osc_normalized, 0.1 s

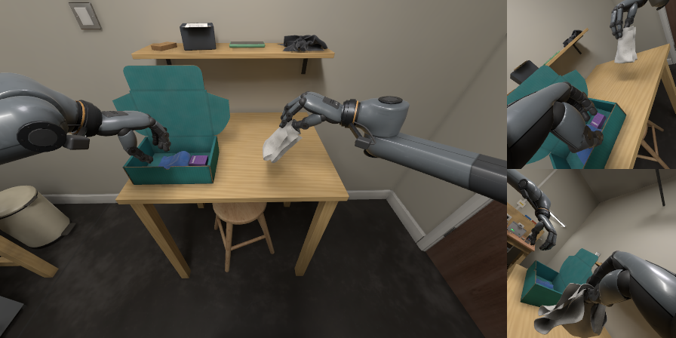R 596 -91 995, 30 64 -70, 29 64 71, 0, tips 16 39 125, 24 54 125, 6 54 127, -13 48 121. L 512 242 967, 18 -12 -98, -81 55 -21, 29, tips 17 -24 123, 26 -70 125, 6 -69 125, -15 -69 121. Base. Head 0 42. Camera 134 0 1250, 74 0 -67, 0 -100 0

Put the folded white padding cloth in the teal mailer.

[0.000, 0.000, 0.000, 0.000, 0.000, 0.000, 1.00, 0.000, 0.000, 0.000, 0.000, 0.000, 0.000, 0.000, 0.000, 0.000, 0.000, 0.000, 0.000, 0.000, 0.000, 0.000, 0.000, 0.000, 0.000, 0.40, 0.000, 0.000, 0.000, 0.000, 0.000, 0.000, 0.000, 0.000, 0.000, 0.000, 0.000, 0.000, 0.014, 0.000, 0.018, 0.000, 0.000]
